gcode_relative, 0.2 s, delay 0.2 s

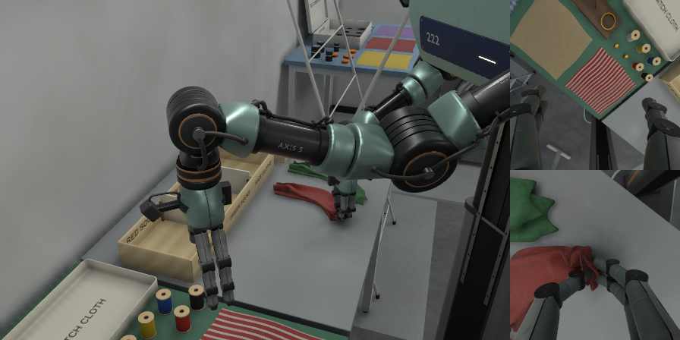R 142 -313 22, 0 -4 -100, 9 99 -4, 0, tips 0 -11 146, 12 6 148, -12 6 147. L 613 97 312, 0 0 -100, 0 -100 0, 126, tips 0 75 145, 12 -74 147, -12 -74 147. Base. Camera 733 662 800, -29 -82 -50, -94 34 -1

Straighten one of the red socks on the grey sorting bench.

T1 G91 G1 X-0.3 Y-4.4 Z6.2 A7.2 B-0.4 C0.0 S0.0
T2 G91 G1 X0.0 Y-0.7 Z0.1
